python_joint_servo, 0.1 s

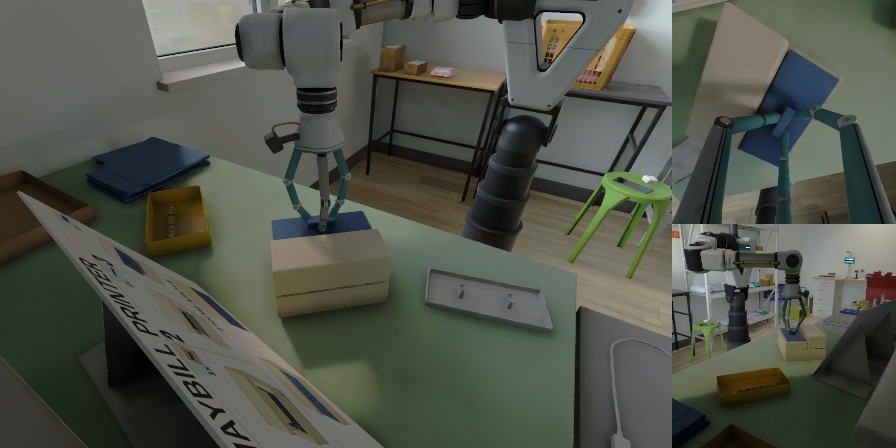R joints 80 44 -78 82 -99 90 -12, 598 -203 99, 1 3 -100, -66 -75 -3, 22, tips 0 -12 200, 18 9 199, -17 10 199. Torso joints 327. Camera 986 122 455, -65 -49 -58, -61 79 2
arm.servo_j([1.388, 0.771, -1.361, 1.431, -1.732, 1.564, -0.203])
arm.gripper.move(0.022)
arm.move_thumb(0.000, -0.012, 0.200)
arm.move_index(0.018, 0.009, 0.199)
arm.move_middle(-0.017, 0.010, 0.199)
torso.move(0.327)

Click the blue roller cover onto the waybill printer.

arm.servo_j([1.369, 0.766, -1.367, 1.419, -1.742, 1.542, -0.210])
arm.gripper.move(0.007)
arm.move_thumb(0.000, -0.003, 0.197)
arm.move_index(0.015, 0.004, 0.198)
arm.move_middle(-0.014, 0.004, 0.198)
